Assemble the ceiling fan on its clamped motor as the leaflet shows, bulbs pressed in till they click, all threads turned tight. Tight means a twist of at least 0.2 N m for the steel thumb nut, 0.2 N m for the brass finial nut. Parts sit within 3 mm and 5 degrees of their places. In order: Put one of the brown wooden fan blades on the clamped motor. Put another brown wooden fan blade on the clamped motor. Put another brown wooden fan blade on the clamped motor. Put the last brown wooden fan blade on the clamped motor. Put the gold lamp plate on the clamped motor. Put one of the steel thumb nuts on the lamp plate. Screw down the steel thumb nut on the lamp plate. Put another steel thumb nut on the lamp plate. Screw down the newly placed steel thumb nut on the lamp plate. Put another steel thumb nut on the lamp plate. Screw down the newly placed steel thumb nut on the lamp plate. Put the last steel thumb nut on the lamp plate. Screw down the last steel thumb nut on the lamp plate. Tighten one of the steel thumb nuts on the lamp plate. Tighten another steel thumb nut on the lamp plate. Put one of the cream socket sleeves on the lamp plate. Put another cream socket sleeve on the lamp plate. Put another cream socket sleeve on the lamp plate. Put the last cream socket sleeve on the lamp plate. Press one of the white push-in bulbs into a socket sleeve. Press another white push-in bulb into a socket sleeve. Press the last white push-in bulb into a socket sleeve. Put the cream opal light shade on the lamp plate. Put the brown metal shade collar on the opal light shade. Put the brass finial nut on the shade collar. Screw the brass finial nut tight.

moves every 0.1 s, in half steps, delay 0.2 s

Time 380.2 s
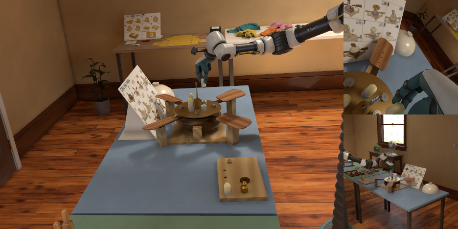C522 R526632667501600499454501589013t515532624i524559626m506559625r490543556l478541551e617592663

R504548496
R506522497
hold
hold
hold
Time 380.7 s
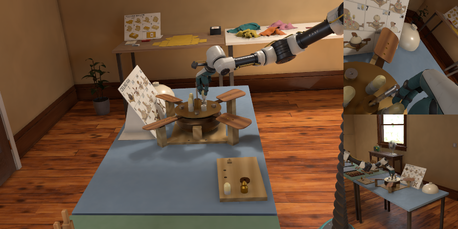C522 R526645668500600500455500589013t515532624i524559626m506559625r490543556l478541551e619601658

hold
hold
R503496497
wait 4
R504496498502502504500
R506496500502502507500
R506496500502500507500
R504498501502500504500
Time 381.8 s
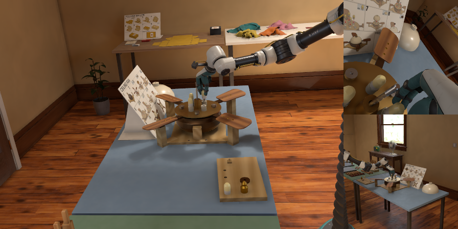C522 R526645668499600500455499589013t515532624i524559626m506559625r490543556l478541551e619601658

R503500500
R503504500
R503506500t504523491i497484493m500491496
R503506500
R504504498
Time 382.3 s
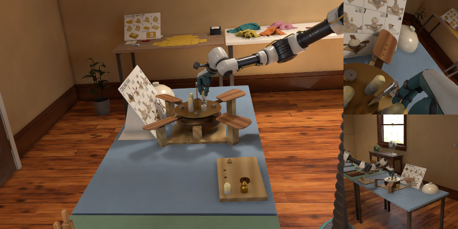C522 R527646668496600501455497589013t515532624i524559626m506559625r490543556l478541551e621601660

R503502497
hold
hold
hold
R503502500500500503500
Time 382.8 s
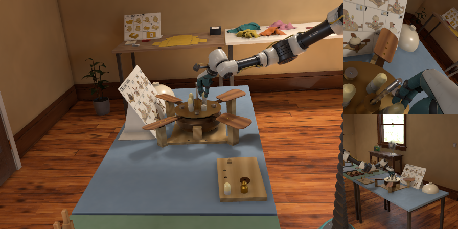C522 R527648668496600501455497589013t515531624i524559625m506559625r490543556l478541551e621602659

R503508500
R504512501
R503518500
R503522500
R503526500
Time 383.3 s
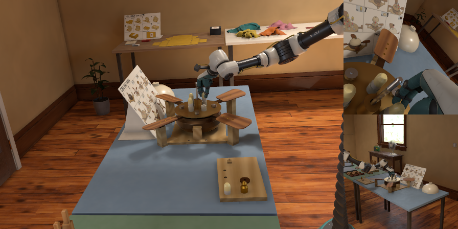C522 R526649668494600502455496589013t515531624i524559625m506559625r490543556l478541551e621602659

hold
Rt503525491i497488496m499490496
R504516498
R504506498
R506500500
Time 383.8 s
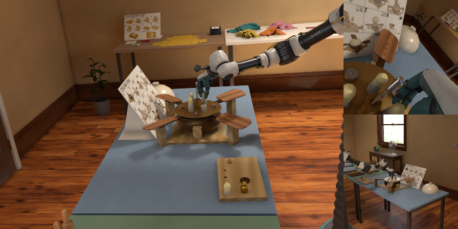C522 R526649668494600502455496589013t515531624i524559625m506558624r490543556l478541551e621603658

R506494500
R506492500
hold
hold
Rt501513497i499493498m500495498
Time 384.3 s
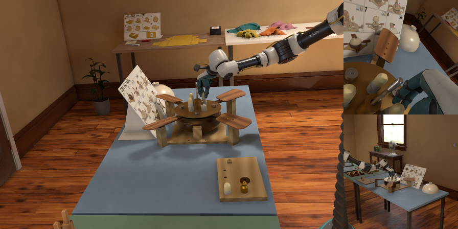C522 R526649668495600501455497589013t514531624i523559626m506558625r490543556l478541551e621602660

Rt500499500i500499500m500499500
Rt500498500i500502500m500502500
Rt500496500i499504500m500504500
Rt500493499i500510499m500510499r500499502l500499501
Rt500493500i500510499m500509500r500497503l501497503
R501496499500498500500t500497500i500506499r500498506l500498505
Ri500501500r500499504
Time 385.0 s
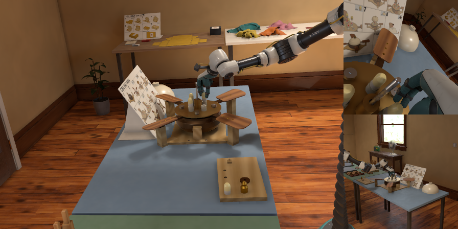C522 R527648668495600501455497589026t515525624i523566625m506566625r490542557l478541552e622601660

R504480496r500500503l500500502
R507452493r500500502l501500502
R525442471506496500500r500500502
R551462432513488498500t500501500r500500502
R553490398511476494500r500500502l500500502
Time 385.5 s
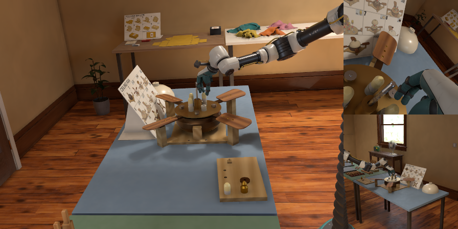C522 R527643667495600502455496589031t515523624i524570625m506569625r490540563l479539557e621599663

R525510378505464491500r500500502
R487526377500456489500r500500502
R459540386500454489500l500500501
R452546402501460490500
R464544416501466493500
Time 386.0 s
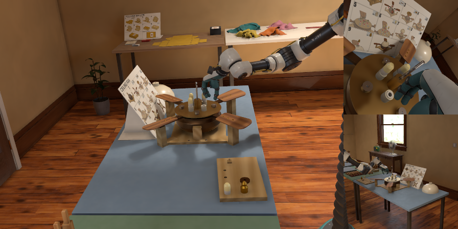C522 R532644641500600507431495572031t515524624i524570625m506569625r490540566l478539559e624609655

R482532441501478496500
hold
hold
R503496503
hold
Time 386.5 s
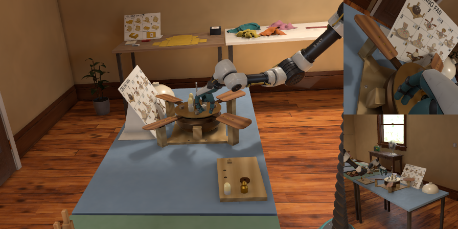C522 R525652626503600508418498557031t515524624i524570625m506569625r490540566l478539559e620618633

B500500505
B500500518
R501496499500498500500 B500501536
B500502551
B501502560
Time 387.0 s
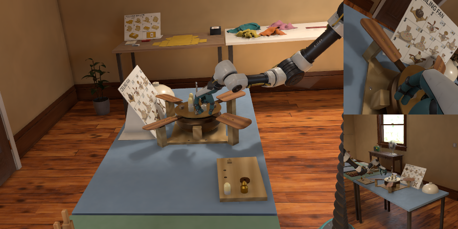C522 R524652620503600508416498554031t515524624i524570625m506569625r490540566l478539560e620618632

B501501560
B500501554
B500501540
B500501520
hold
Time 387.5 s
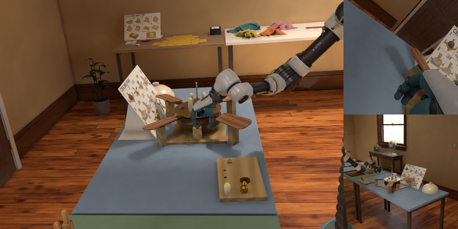C522 R520652582501600509407498536031t515524624i524570625m506569625r490540566l478539559e611618613

hold
hold
hold
hold
R509502473503492500500
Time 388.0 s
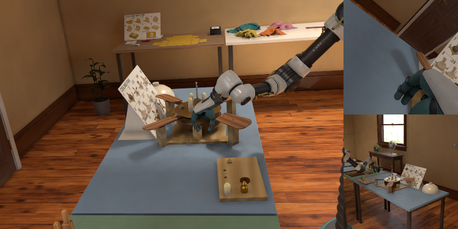C522 R520652579501600508406498534031t515524624i524570625m506569625r490540566l478539559e610618610

R516510446504482498500
R523516417506472497500
R526520403507466498500
R528522389508462500500
R530524385508460500500
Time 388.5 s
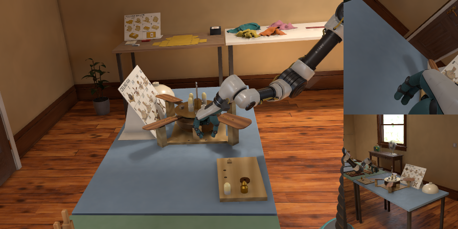C522 R523655566501599512402499520031t515524624i524570625m506569625r490540566l478539560e613621602

R530518385508460500500
R532514385508460500500
R532506385510460501500
R531504389510460501500
R527510402507464501500
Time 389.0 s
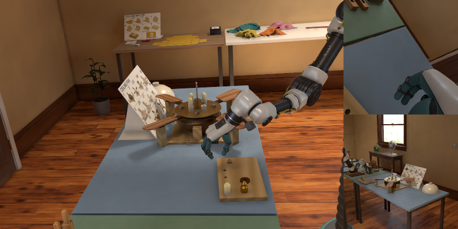C522 R530661537496598520401500484031t515524624i524570625m506569625r490540566l478539560e620622581

R522524422504472501500
R514538453503484503500
R508540480
R506526497499498501500
hold
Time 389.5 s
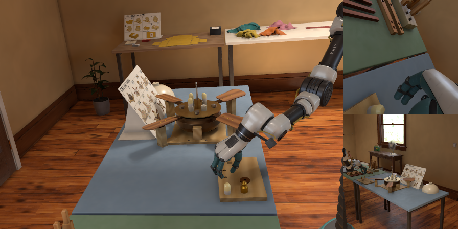C522 R534667517490596525408500461031t515524624i524570625m506569625r490540566l478539560e624618565

R503498503
hold
R501500501
R500518500
R500538500
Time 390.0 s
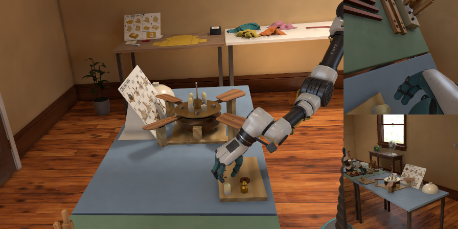C522 R535670517489597524408500460031t515524624i524570625m506569625r490540566l478539560e624618565

R503546500
R503538500
R503518500
hold
hold
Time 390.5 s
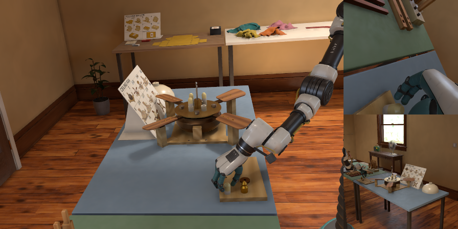C522 R534680516490597524408500460031t515524624i524570625m506569625r490540566l478539560e623616563

hold
Rt500504500i500496500m501496500
hold
Ri500496500m500496500
Rt500503500i500496500m500496500
Rt500503500i500496500m500496500
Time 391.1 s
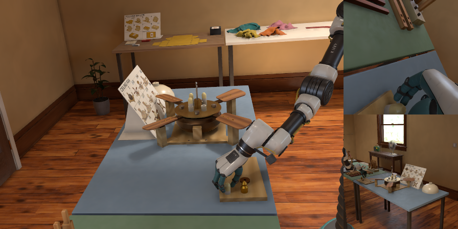C522 R534680516490597524408500460024t515527624i524566625m507566625r490540566l478539560e623616563

Rt500503500i500496500m500496500
Rt500503500i500495500m500496500
Rt500499500i500495500m500501500
Rt500501500i500499500m500499500
Rt501511497i499497498m500496498r500500499l501500499
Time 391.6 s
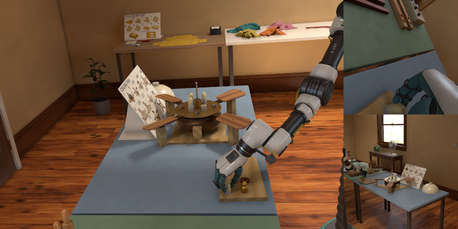C522 R534680516489597524408500460017t515529624i524561626m506562625r490540566l478539560e623616563

Rt502520494i499494497m499491497r500500497l501500497
Rt502516495m499493497
R503492503t501516495i499492498m499492497r500500497
R504470501i498492497m500492496r500500497l501501497
R506442500t501517495i498491497m500491496
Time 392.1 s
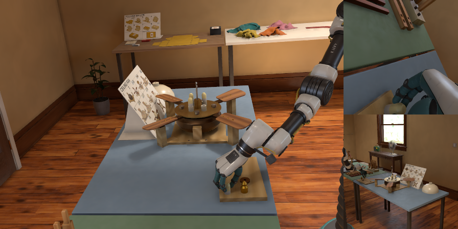C522 R534680516490597524408500460014t515532624i524561625m506561625r490540563l479539557e623616563

R518416495501492499500i498490497r500500497
R537406491501484496500t502519493m500491496r500500497l500500498
R560406480501472496500t502522492i498489496m500489495l500500498
R579412475501462496500t502524491i498488495r500501497
R590418475503452497500t502523491m499488495l500501499
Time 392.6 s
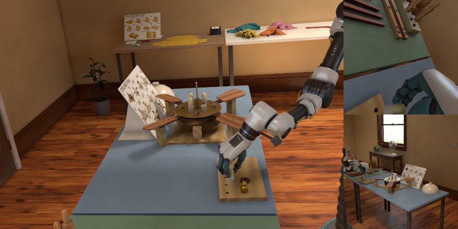C522 R539663515489597523412501453013t515532624i524560625m506561625r490540559l479540553e626620566

R593420475501446499500l500501499
R590424478499446501500
R582428481497452503500r499501499l500501499
R569438485499460501500
R553448487499468499500
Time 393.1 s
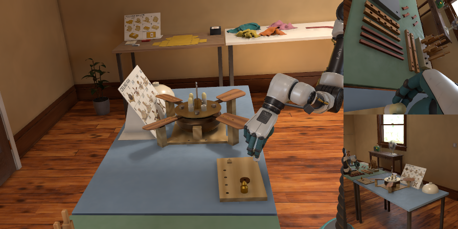C522 R560642509480597516439501420013t515532624i524560625m506561625r490541557l479541552e636627569

R532468492499482499500r500502499
hold
hold
hold
hold
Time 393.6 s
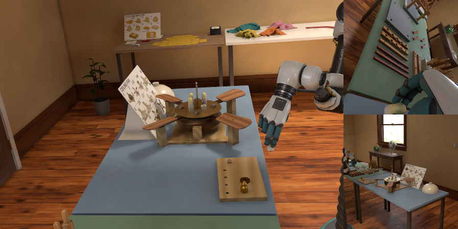C522 R569634506477597511455500411013t515532624i524560625m506561625r490543556l478542551e640628567

B499498500
B497496500
B494492500
B492489500
B490486501
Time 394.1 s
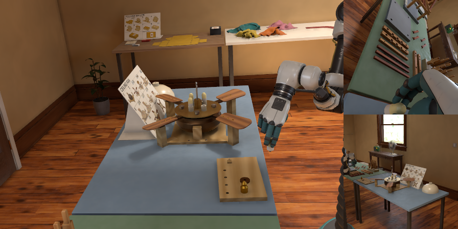C522 R569634507477597511455500411013t515532624i524560625m506561625r490543556l478541551e640628568

B488483501
B485479500
B483477500
B481474500
B479472500
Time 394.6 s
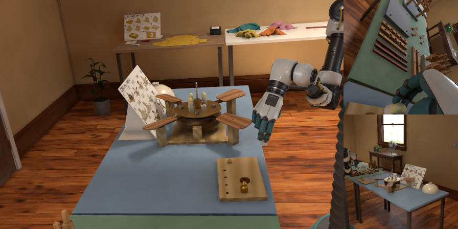C522 R565634517477597511455500411013t515532624i524560625m506561625r490543556l478541551e637628577

B477469500
B476467500
B475465500
B473463500
B472461500
